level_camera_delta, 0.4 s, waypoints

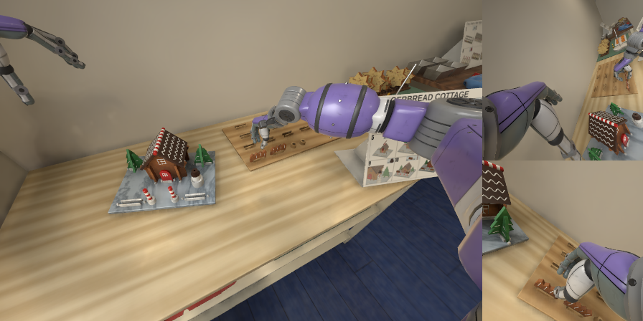R 68 415 502, -1 100 -1, -44 0 90, 24, tips 15 28 124, 24 66 125, 7 67 125, -10 41 66. L -376 137 364, 11 97 24, -40 26 -88, 96, tips 15 12 123, 21 -106 124, 4 -106 125, -13 -107 122. Base. Camera 511, 0 71 70, 100 0 0

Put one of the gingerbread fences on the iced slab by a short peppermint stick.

R500531501500501499499t500499500i500500500m500500500r500500500 L500500500
